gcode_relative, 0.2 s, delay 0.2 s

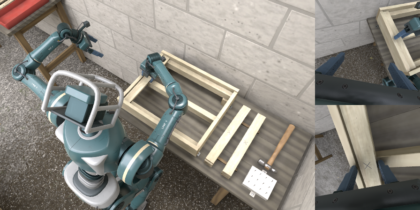R 513 131 133, 0 30 -95, 1 -95 -30, 54. L 420 390 303, 51 -28 -81, -49 -87 -1, 110. Base. Camera -117 -489 1287, 38 34 -86, 60 -79 -5

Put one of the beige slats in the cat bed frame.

T1 G91 G1 X-0.3 Y-3.7 Z19.3 A-0.7 B-0.1 C-0.2 S58.6
